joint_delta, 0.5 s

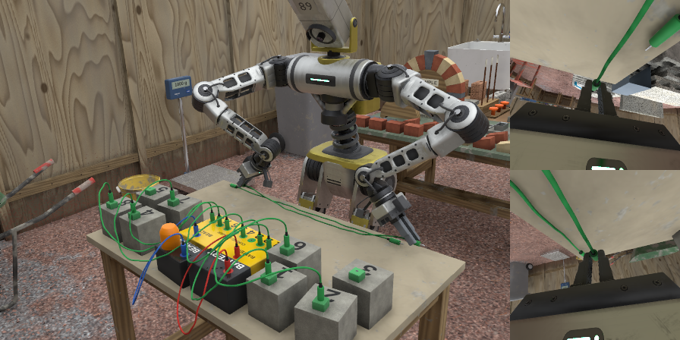R joints 82 23 -133 121 70 -98 20, 252 -244 65, -1 -69 -73, 100 -3 2, 13. L joints 69 69 -119 126 38 -100 -13, 251 417 65, -1 69 -73, -100 -5 -3, 13. Torso joints 440. Base. Camera 1355 965 724, -65 -67 -35, -70 71 -5

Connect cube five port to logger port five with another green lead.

R647589609456613503397487 L626503648437697469433487 T501 B500500500
